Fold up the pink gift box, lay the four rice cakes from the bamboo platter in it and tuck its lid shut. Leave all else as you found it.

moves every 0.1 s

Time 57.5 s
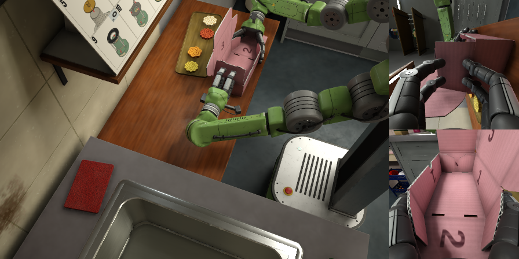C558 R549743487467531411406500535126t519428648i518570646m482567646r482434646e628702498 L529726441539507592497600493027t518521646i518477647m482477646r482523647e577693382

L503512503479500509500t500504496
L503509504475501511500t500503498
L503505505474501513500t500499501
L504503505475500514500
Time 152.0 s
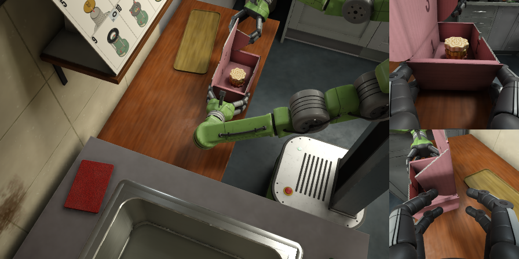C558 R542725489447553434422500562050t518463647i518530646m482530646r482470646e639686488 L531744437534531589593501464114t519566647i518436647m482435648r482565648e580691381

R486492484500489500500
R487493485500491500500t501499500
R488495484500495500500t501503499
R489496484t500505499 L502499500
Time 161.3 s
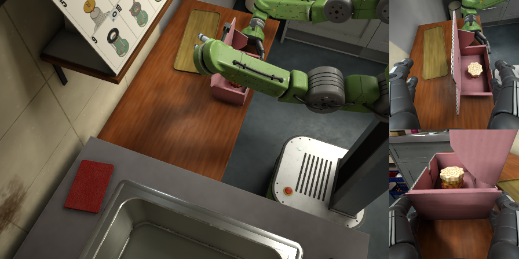C558 R547744477465530411407500536116t518432647i518564648m482564648r482435648e627691495 L522696447514566574591520465126t519577645i518423645m482424646r482577645e586674387

L514492535496499504500
L514497533497499502500
L511498525
L506498512499500500500
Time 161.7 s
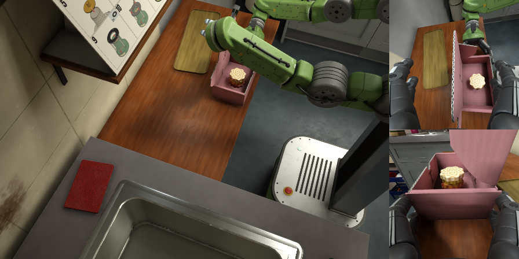C558 R547744477465530411407500536116t518432647i518564648m482564648r482435648e627691494 L526695459512569571591521465126t519577645i518423645m482424646r482577645e589675392

hold
hold
L500500499
Lt500495501i500505501m500503500r500496501
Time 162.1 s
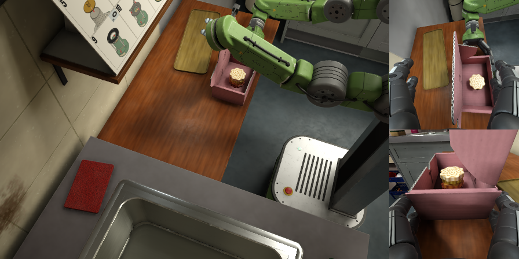C558 R547744477465530411407500536116t518432647i518564648m482564648r482435648e627691494 L526695459512569571591521465126t519577645i518423645m482424646r482577645e589675392

L501500500t500493503i500514505m500514505r500486505
Lt500478507i500514505m500514505r500486505
Lt500478506i500514504m500514504r500486504
Lt500478505i500514503m500514503r500486503
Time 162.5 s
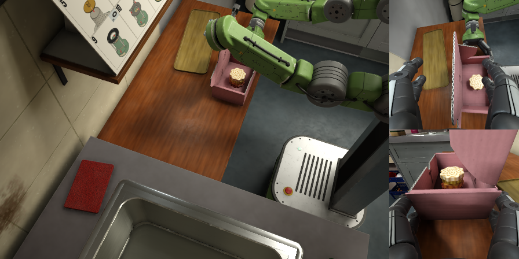C558 R547744477465530411407500536116t518432647i518564648m482564648r482435648e627691494 L526695460512569571591521465098t519554652i518440650m482440650r482561650e589675392

Lt500478502i500514502m500514502r500486502
Lt500478501i500514502m500514502r500486502
Lt500478499i500514501m500514501r500486501
Lt500478497i500514500m500514500r500486500
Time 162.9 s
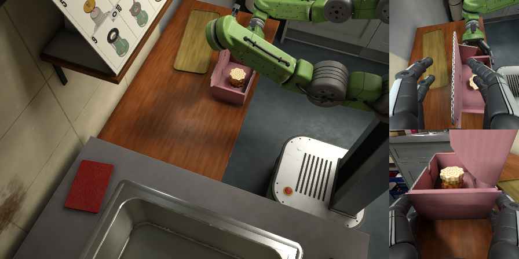C558 R547744477465530411407500536116t518432647i518564648m482564648r482435648e627691494 L526695460512569571591521465053t519526653i518457652m482457653r482543652e589675392

Lt500481496i500514500m500514500r500486500
Lt500485494i500514499m500514499r500486499
Lt500489494i500514498m500514498r500486498
Li500514498m500514498r500486498
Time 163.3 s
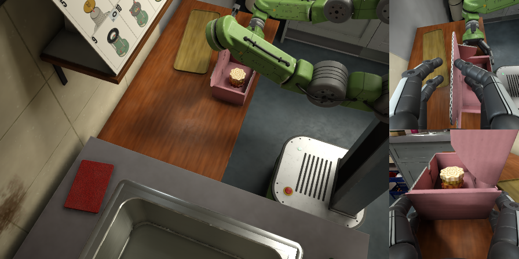C558 R547744477465530411407500536116t518432647i518564648m482564648r482435648e627691494 L526695460512569571591521465016t519506646i518474651m482474651r482526651e589675392

Li500510498m500509498r500492498
Li500513496m500514496r500487496
Li500513496m500513496r500487496
Li500513496m500512496r500487496
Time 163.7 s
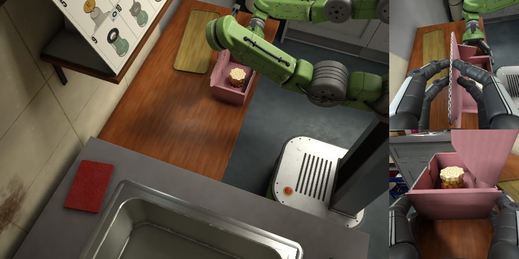C558 R547744477465530411407500536116t518432647i518564648m482564648r482435648e627691494 L526695460512569571591521465001t519505645i518488647m482490647r482511647e589675392

Rt500521504i500466503m500463502 Li500510496m500508496r500491497
Li500513495r500492497
Lt499498499m500504498r500488495
Lt499496498i500512494m500506497
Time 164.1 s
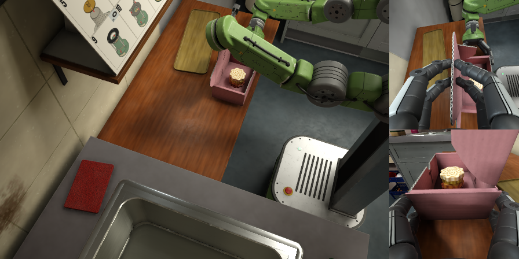C558 R547744477465530411407500536116t518432647i518564647m482564648r482435648e627691494 L526695460512569571591521465000t518506645i518491647m482494645r482509646e589675392

Lt499495497i500512494m500507496r500488494
Lt500494497m500509495r500488494
Lm500511495
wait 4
L500499498
hold
hold
hold
L502499497503500508500
